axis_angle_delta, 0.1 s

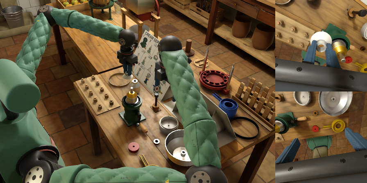R 634 -183 393, 0 0 -100, 0 -100 0, 110. L 666 183 253, 0 0 -100, 19 -98 0, 22. Base. Camera 68 -828 1112, 42 64 -65, 84 -55 0

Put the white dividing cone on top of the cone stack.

right position: 0.0 0.0 0.0; rotation: 0.61 -0.79 0.01 0.1
left position: -1.5 -4.8 1.6; rotation: -0.88 0.48 -0.06 0.1; gripper: 1.8
base: 0.0 0.0 0.0
